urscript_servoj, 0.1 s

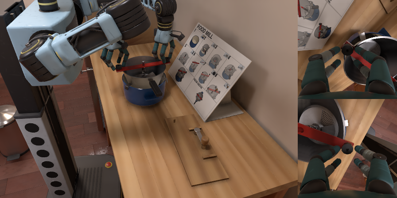R joints 116 8 -98 120 -69 74 73, 258 44 182, 0 0 -100, -83 -56 0, 33, tips 19 -24 131, 19 25 131, -19 25 131, -19 -24 131. L joints 99 31 -93 97 -83 91 -62, 469 87 181, 0 0 -100, -62 -78 0, 33, tips 19 25 131, 19 -25 131, -19 -24 131, -19 24 131. Torso joints 730. Base. Camera 319 -849 680, 7 79 -61, 100 -9 0
servoj([2.0306, 0.1355, -1.7086, 2.0976, -1.2019, 1.2935, 1.2780]) # right
rq_move(180) # right
set_thumb([0.019, -0.024, 0.131]) # right
set_index([0.019, 0.025, 0.131]) # right
set_middle([-0.019, 0.025, 0.131]) # right
set_ring([-0.019, -0.024, 0.131]) # right
servoj([1.7205, 0.5382, -1.6149, 1.6951, -1.4436, 1.5907, -1.0901]) # left
rq_move(179) # left
set_thumb([0.019, 0.025, 0.131]) # left
set_index([0.019, -0.025, 0.131]) # left
set_middle([-0.019, -0.024, 0.131]) # left
set_ring([-0.019, 0.024, 0.131]) # left
set_torso([0.730])
set_base([0.000, 0.000, 0.0000])

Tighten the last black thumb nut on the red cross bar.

servoj([1.9559, 0.1725, -1.6566, 2.1470, -1.2585, 1.3571, 0.6786]) # right
set_thumb([0.019, -0.025, 0.131]) # right
servoj([1.7357, 0.5063, -1.6296, 1.6888, -1.4260, 1.5789, -0.4042]) # left
rq_move(180) # left
set_index([0.019, -0.024, 0.131]) # left
